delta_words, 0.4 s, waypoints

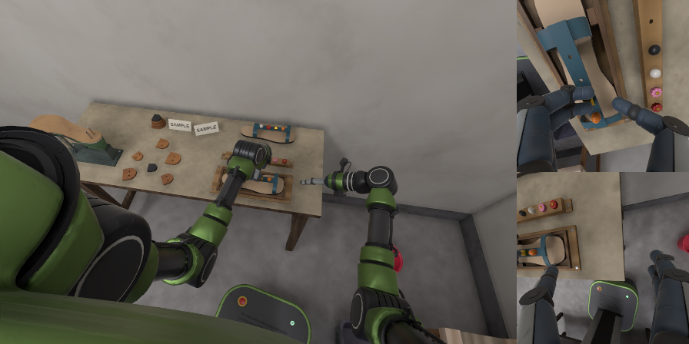R 235 809 422, -21 92 32, 95 26 -15, 126, tips 0 -75 146, 12 74 147, -12 74 147. L 10 851 513, 2 100 2, 52 -3 86, 23, tips 0 21 129, 12 -19 130, -12 -20 131. Camera 923, 0 86 52, 100 0 0

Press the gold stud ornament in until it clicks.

R right 1 down 1 away 2 tipaway 0 L right 62 up 2 away 49 tipaway 1 cw 3 open 1t500501500i500500500m500499502
